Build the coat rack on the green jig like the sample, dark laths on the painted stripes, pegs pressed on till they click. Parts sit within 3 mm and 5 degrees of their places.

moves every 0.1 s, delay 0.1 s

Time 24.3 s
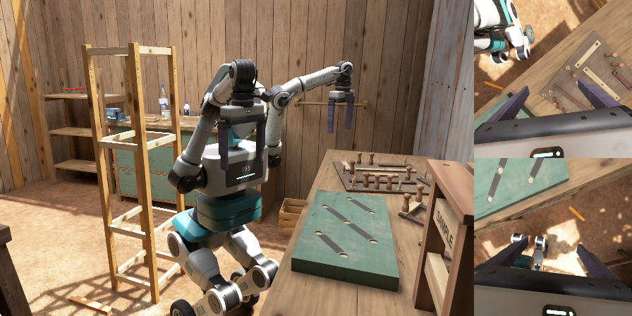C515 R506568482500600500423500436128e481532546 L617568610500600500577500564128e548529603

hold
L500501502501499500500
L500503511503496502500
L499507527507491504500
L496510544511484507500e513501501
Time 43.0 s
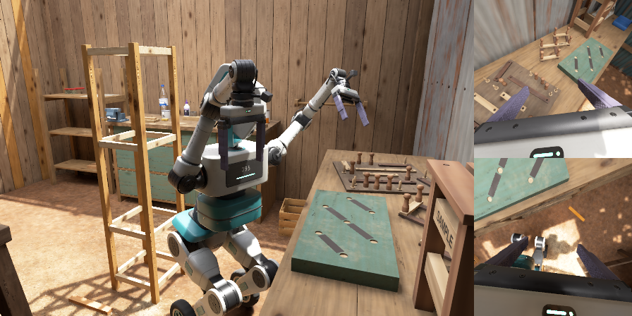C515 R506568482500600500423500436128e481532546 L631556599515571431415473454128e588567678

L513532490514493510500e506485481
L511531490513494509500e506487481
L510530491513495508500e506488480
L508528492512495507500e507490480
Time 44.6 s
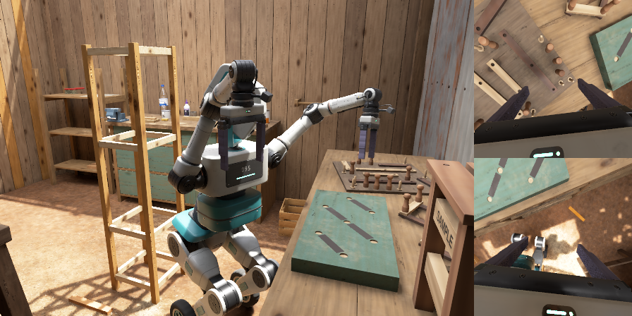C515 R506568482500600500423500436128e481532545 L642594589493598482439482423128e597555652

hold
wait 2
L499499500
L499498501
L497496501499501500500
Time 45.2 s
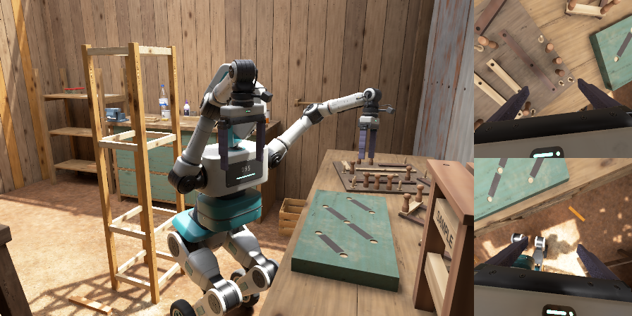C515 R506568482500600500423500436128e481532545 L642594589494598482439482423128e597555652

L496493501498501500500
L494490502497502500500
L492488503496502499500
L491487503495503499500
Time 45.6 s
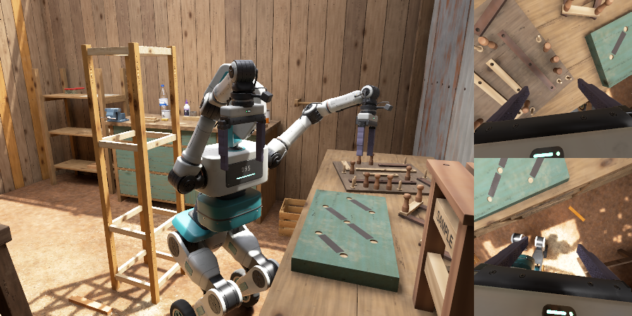C515 R506568482500600500423500436128e481532545 L640591590493597478437479425128e596555654

L489485504494504499500
L487483505493504499500e493501515
L485480506493505499500e491500516
L483480507492506498500e492502516
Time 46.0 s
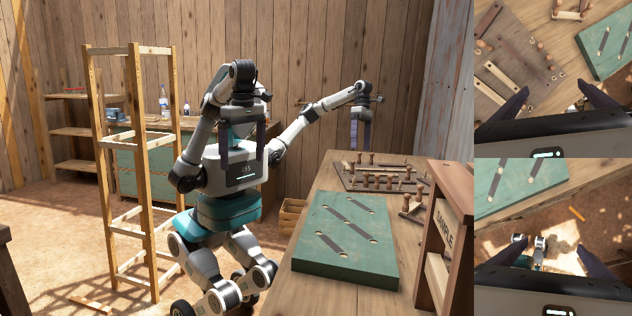C515 R506568482500600500423500436128e481532545 L635584592494595469433473431128e594556660

L481480508492506498500e492505518
L479478509491507498500e492506518
L477477510491508497500e492507519
L475478512490508497500e492510520
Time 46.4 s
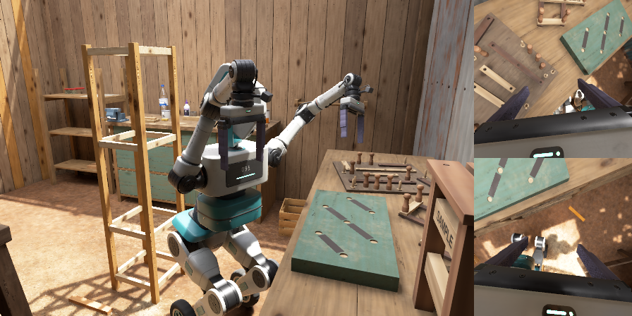C515 R506568482500600500423500436128e481532545 L626574595494590458425468442128e590557668

L473478513490509496500e491511520
L471478514490510496500e492513519
L469479515490511495500e493514518
L468481516489512494500e494517518
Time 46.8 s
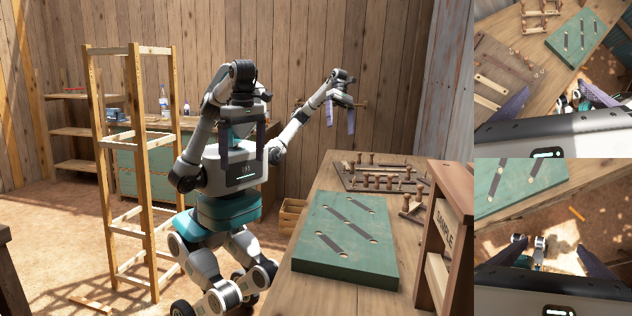C515 R506568482500600500423500436128e481532545 L614564601493583445416466458128e586563677

L466483518489512493500e494519518
L465485519490513492500e495519516
L463487520490513491500e496520514
L463489521490514491500e497522513
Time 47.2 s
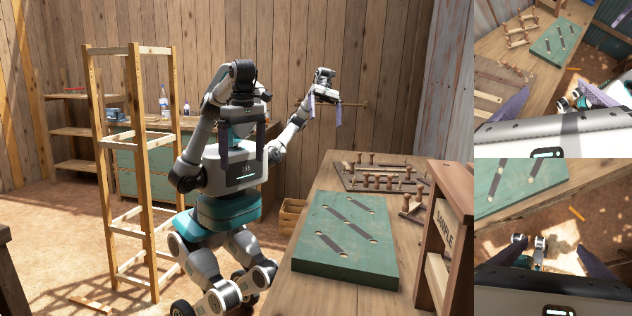C515 R506568482500600500423500436128e481532545 L601558608492575435407470477128e584571685

L462492522490514490500e499522511
L462496522491514488500e500523509
L463500522491514487500e503524506
L464502522491514487500e504523504
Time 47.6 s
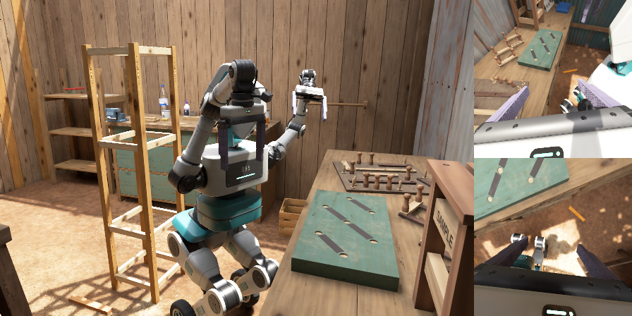C515 R506568482500600500423500436128e481532545 L582554618489565425401488503128e583581690

L465504522491514487500e507522501
L467504521490513487500e511522497
L470502520488512489500
L473496520485513493500
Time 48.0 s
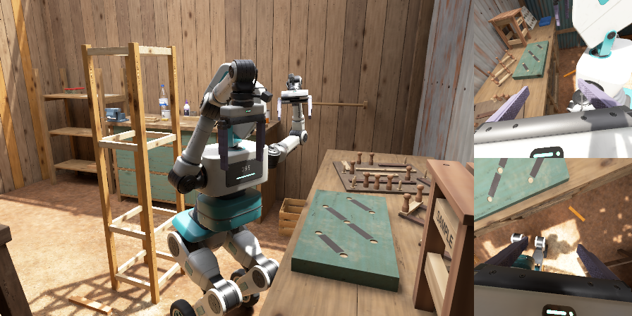C515 R506568482500600500423500436128e481532545 L567556628487555418403510523128e586591690

L477489519482513499500
L481484519481514505500
L484481519483515509500
L487480521486517511500e530497458
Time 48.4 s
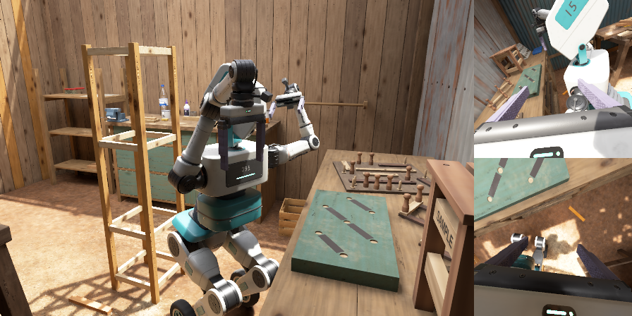C515 R506568482500600500423500436128e481532546 L557551636469531410409518537128e600598679

L488482523489518512500e526492457
L489483524491519511500e522487456
L490485525494520510500e518482454
L491487525496520509500e513480457
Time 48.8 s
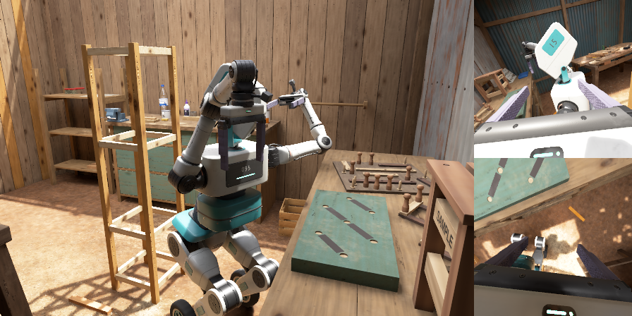C515 R506568482500600500423500436128e481532546 L552543646443509419419512558128e611595660

L492488525498521508500e509479458
L494490526500521506500e505478459
L496492525501520505500e501475462
L497493523503519504500e497474464
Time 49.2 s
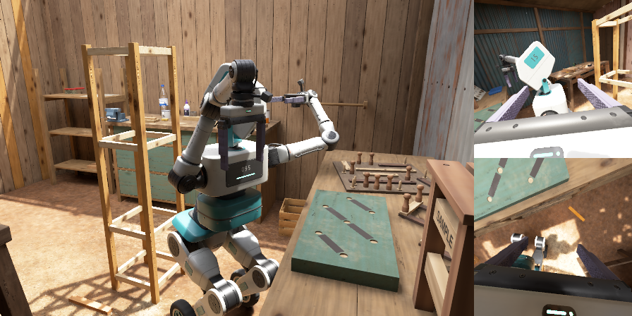C515 R506568482500600500423500436128e481532546 L549538657420500440440505580128e616586642

L498493521504519502500e495476467
L499494520505518501500e492476470
L500495518506517500500e490475472
L500495516506515499500e489477476
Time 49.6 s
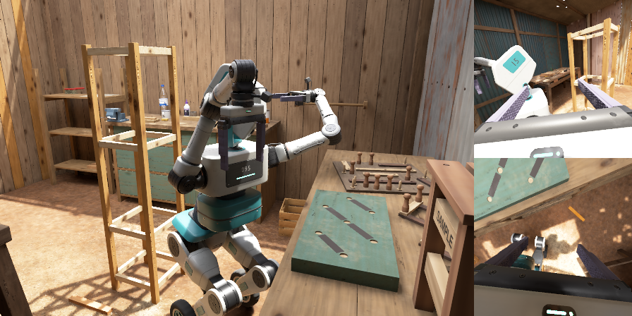C515 R506568482500600500423500436128e481532546 L549535666408500462462499592128e614575627

L500495515506514498500e488479479
L501496513506513498500e488481481
L501496510506511498500e488483483
L501496509506510497500e489485486
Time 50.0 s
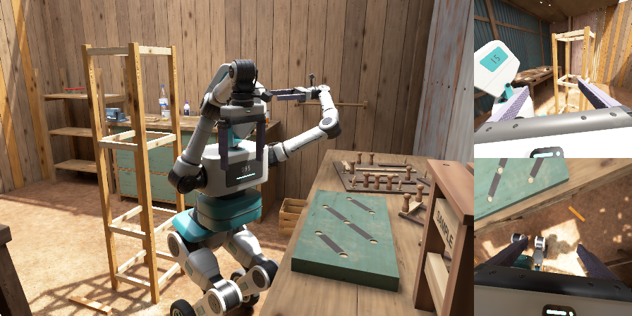C515 R506568482500600500423500436128e481532546 L549533673401505485484489598128e609566618

L501497508505508497500e490487489
L501497506504507498500e491489491
L501498505503505498500e492492493
L501498503503504498500e494494495
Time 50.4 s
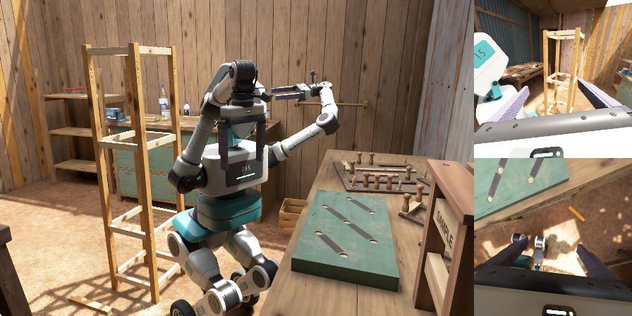C515 R506568482500600500423500436128e481532546 L549532676400509497495482598128e604560612

L500499502
L500499501501501500500
L500500501
hold
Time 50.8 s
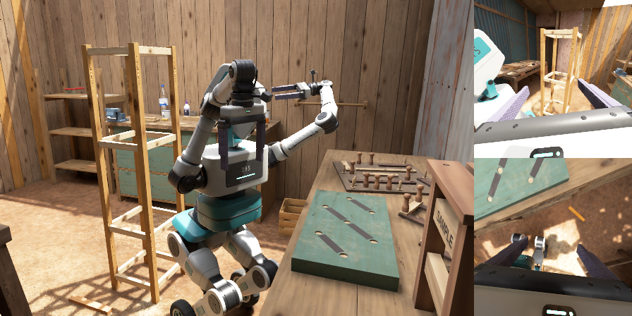C515 R506568482500600500423500436128e481532545 L549531677401511500498480598128e603558611

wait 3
L500499498500498501500
L500498497501496503500
L500498496502495505500
L500498495502494506500
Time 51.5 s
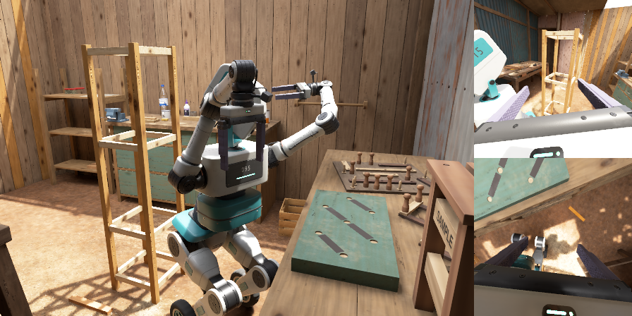C515 R506568482500600500423500436128e481532545 L549531676400509498496479598128e603559612

L501497493503492506500
L501496492504490507500e512515514
L501494490504489509500e513518516
L502494488505488510500e513520517
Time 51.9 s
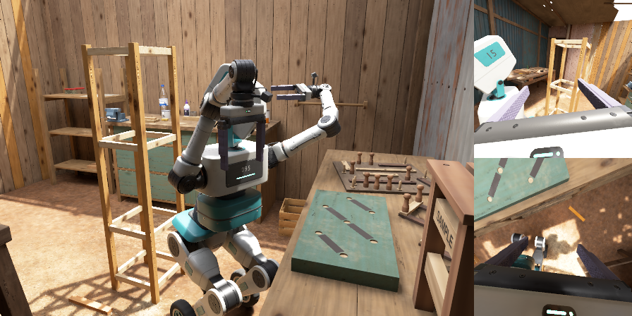C515 R506568482500600500423500436128e481532545 L549530673401499486487474596128e608564616

L504494486506486510500e513522521
L505493484506485511500e512523523
L506493482507484513500e511524525
L508492480508482514500e509525528
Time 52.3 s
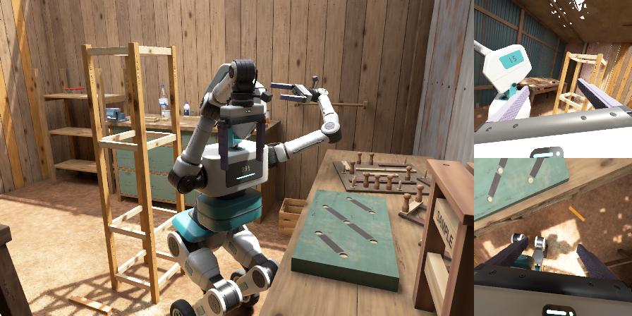C515 R506568482500600500423500436128e481532545 L551527667407486466473463589128e613573625

L510493479508481514500e507527532
L513493477509480515500e504526535
L516493475510479515500e500524538
L518495474511477515500e497525539
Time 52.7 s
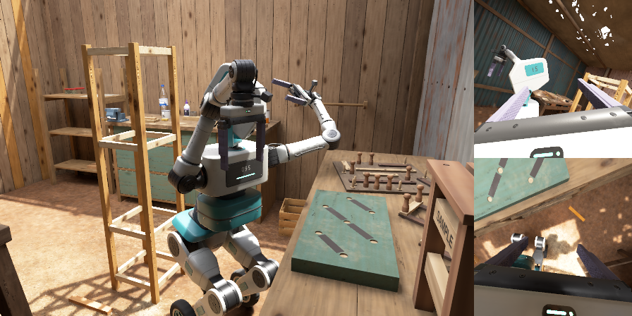C515 R506568482500600500423500436128e481532546 L556524658425474439460445573128e616585638

L521497474511476516500e493523541
L523498474512475517500e488519544
L526501474512475516500e484518545
L529503475513474516500e480514544
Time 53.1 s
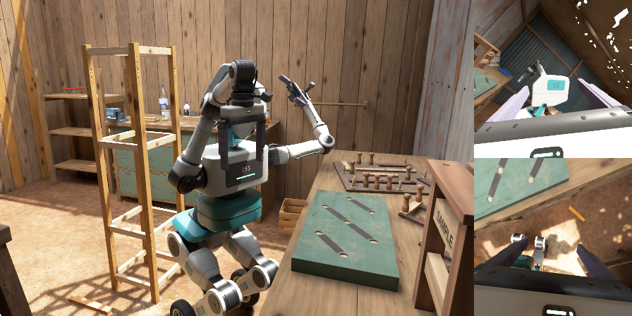C515 R506568482500600500423500436128e481532545 L565522647459472413454424546128e613594657

L531506477514473516500e475509545
L533508479514475514500e473504541
L535509478515482508500
L538510476515490503500
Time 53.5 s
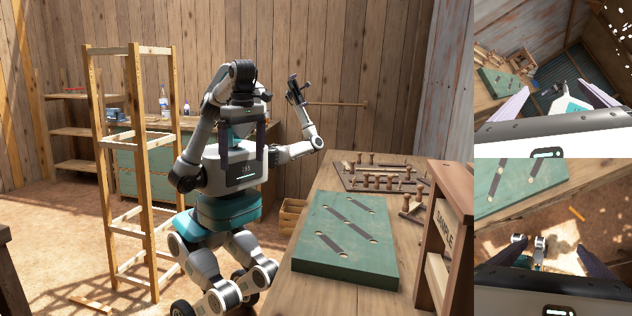C515 R506568482500600500423500436128e481532545 L576524637496485401461409516128e602598675

L538512475516494501500e487494512
L537514476516495500500e488490510
L535516477517496500500e489485508
L534518477517497500500
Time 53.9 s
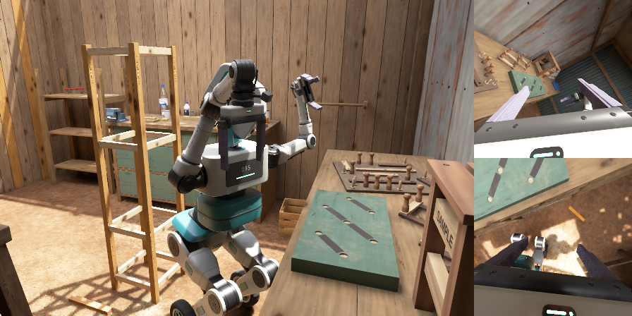C515 R506568482500600500423500436128e481532546 L594530626512512401465408484128e595596683

L533520476518497500500
L532522478518498499500
L531524479518499499500e494478499
L530526480517500500500
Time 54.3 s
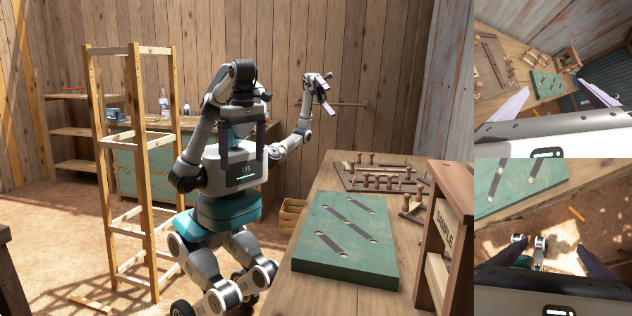C515 R506568482500600500423500436128e481532545 L609538616516538409466416459128e590587686

L527527480517501500500
L525527481517502499500
L524527482517503499500
L522528484516504499500e502478487
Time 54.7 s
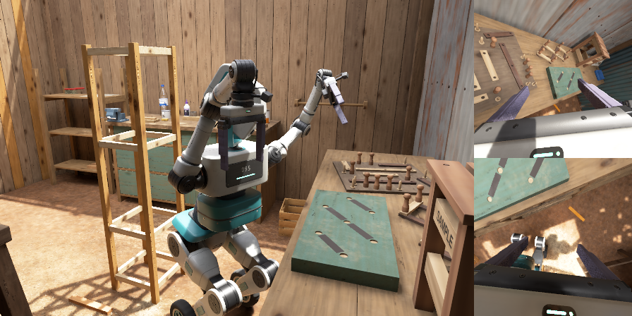C515 R506568482500600500423500436128e481532545 L621550607514561422464430438128e588576684

L520528485516504499500e505481484
L518529486515505500500
L517528486515505500500
L515528487514505500500
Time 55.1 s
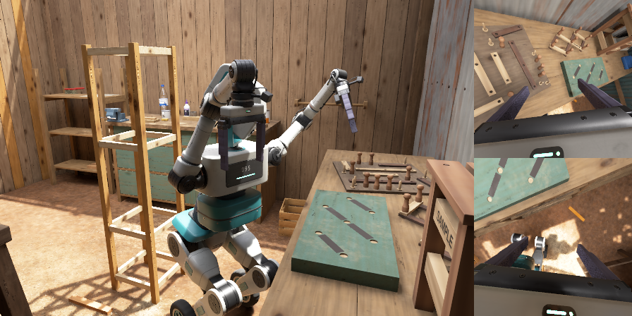C515 R506568482500600500423500436128e481532546 L630562601510578439459447426128e590567677

L513527488513506500500
L512527489512506501500
L511525490511506501500
L509524491510506501500
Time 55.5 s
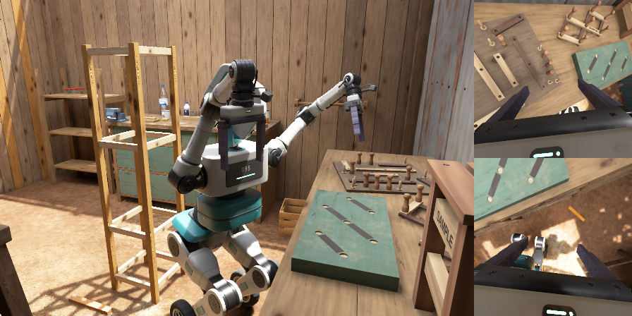C515 R506568482500600500423500436128e481532546 L636575595504590456452463420128e592560668

L508523492510506501500
L507521493509505501500
L506519494507505501500
L504517495506505501500
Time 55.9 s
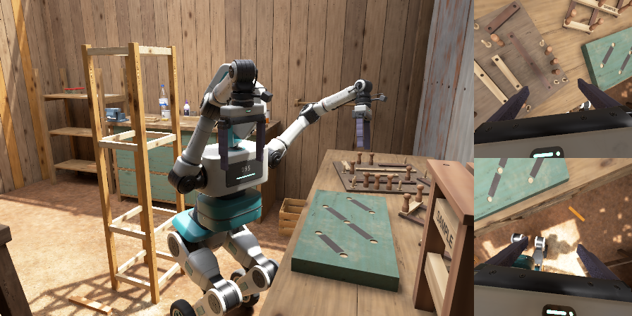C515 R506568482500600500423500436128e481532546 L640585592498595470446474420128e595556660

L503515495506504501500
L503513496505503501500
L503511497504503501500
L502508498503502501500
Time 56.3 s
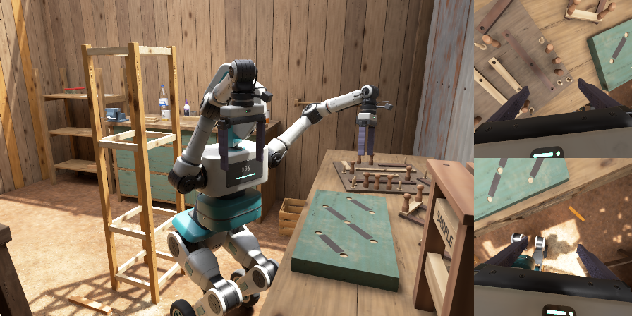C515 R506568482500600500423500436128e481532546 L641592590495598479441480422128e597555654

L501505499502501500500
hold
L500501500
hold
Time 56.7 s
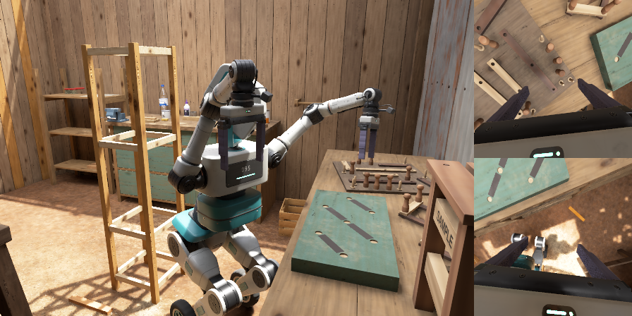C515 R506568482500600500423500436128e481532545 L642594589494598482440482422128e597555652

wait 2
R500499500 L500499500
R500496500e500496500 L500496500e500495499
R500492500e500491501 L500492500e500491499
R500488500e500486501 L500487500e500487500
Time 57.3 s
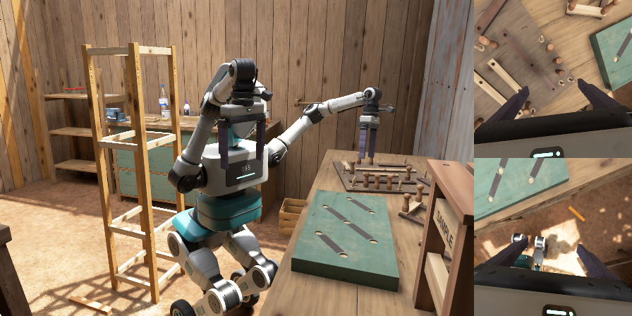C515 R506566482500600500423500436128e481532545 L642593589494598482440482422128e597554652

R500484500e500483501 L500484500e501484500
R500480500e500480500 L500481500e500480499
R500477500e500480499 L500478500e500478498
R500474500e500480497 L500474500e499477497
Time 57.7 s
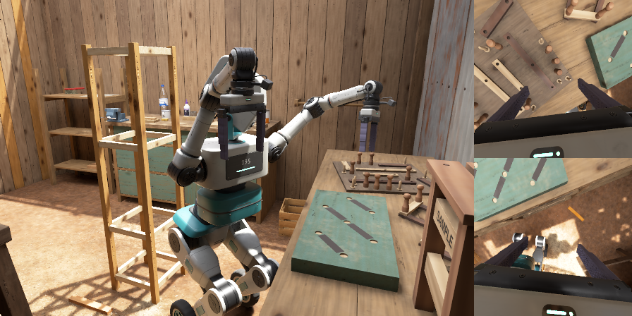C515 R506559482500600500423500436128e481524545 L642585589494598482440482422128e597547652

R500477500e500480498 L500476500e500479498
R500480500e500480500 L500480500e500480499
R500481500e500480500 L500482500e500480500
R500480500e500480500 L500480500e500480500
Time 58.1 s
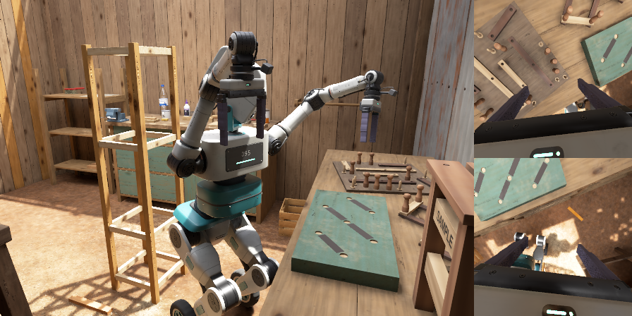C515 R506549482500600500423500436128e481516545 L642575589494598482440482422128e597538651

R500479500e500480500 L500479500e500480499
R500480500e500480500 L500480500e501480500
R500480500e500480500 L500480500e500480499
R500481500e500480500 L500481500e500480499
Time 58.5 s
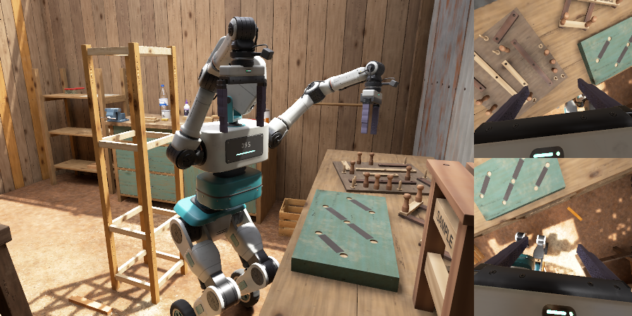C515 R506540482500600500423500436128e481507544 L642566589494598482440482422128e597529651

R500481500e500480500 L500481500e500481500
R500481500e500480501 L500481500500501500500e501481500
R500481500e500480501 L500481500e501480500
R500480500e500480500 L500480500e500479500
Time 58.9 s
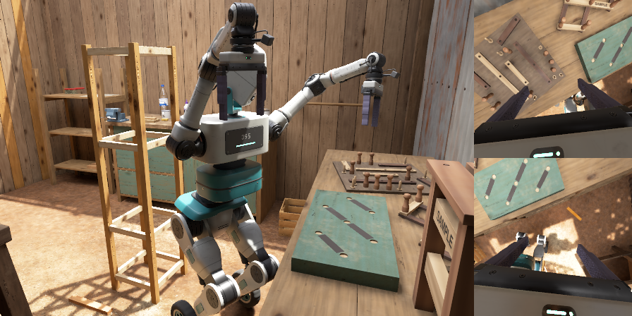C515 R506531482500600500423500436128e481498544 L642558589494598482439482423128e597520651

R500480500e500480500 L500480500e500480500
R500480500e500480500 L500480500e500480500
R500481500e500480501 L500481500e500481501
R500480500e500480500 L500480500e500480500
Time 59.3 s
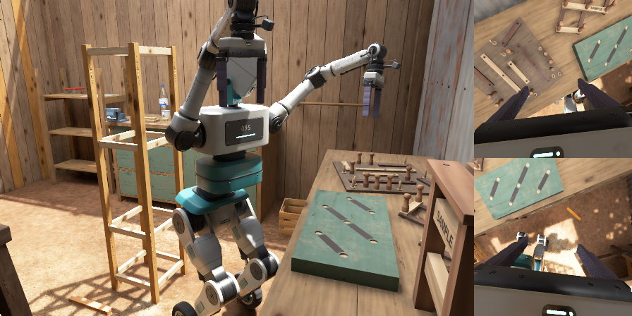C515 R506523482500600500423500436128e481489545 L642550589494598482439482423128e597511651

R500481500e500480500 L500480500e500480500
R500480500e500480500 L500480500e500480500
R500480500e500480500 L500480500e500480500
R500480500e500480500 L500480500e500480500
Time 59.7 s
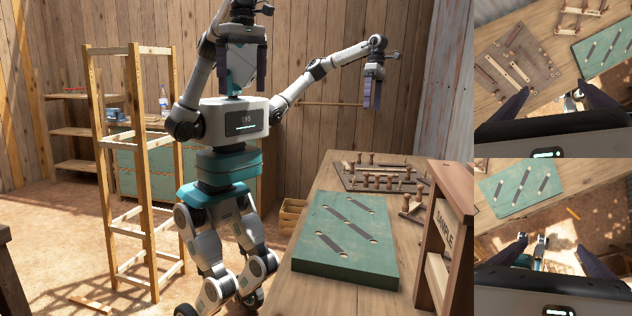C515 R506514482500600500423500436128e481481545 L642540589494598482439482423128e597503651

R500481500e500480500 L500481500e500480500
R500480500e500480500 L500480500e500480500
R500480500e500480500 L500480500e500480500
R500480500e500480500 L500480500e500480500
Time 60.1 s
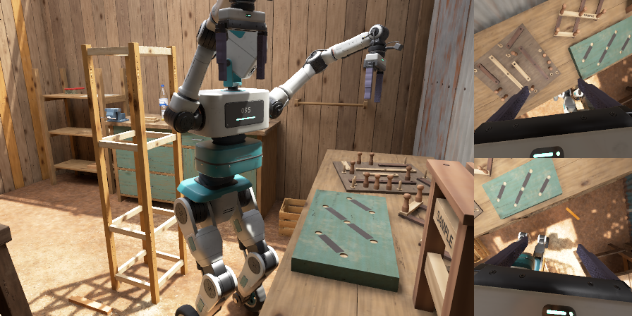C515 R506505482500600500423500436128e481472545 L642531589494598482439482423128e597494651

R500481500e501480500 L500481500e500480500
R500480500e501480500 L500481500e500480501
R500482500e500480501 L500482500e501481501
R500485500e500480503 L500485500e501483503
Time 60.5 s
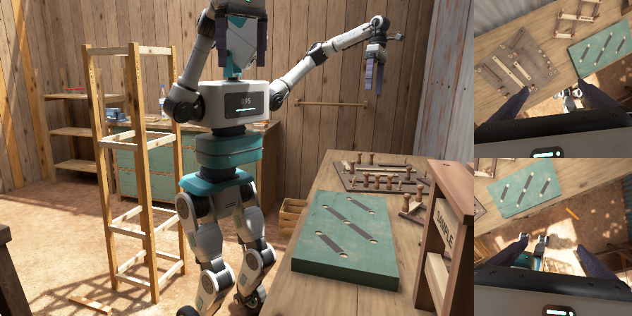C515 R506496482500600500423500436128e481463545 L642523589494598482439482423128e597485651

R500489500e501484503 L500489500e501487503
R501494500e501491501 L501493500e500492501
hold
R500499500 L500499500
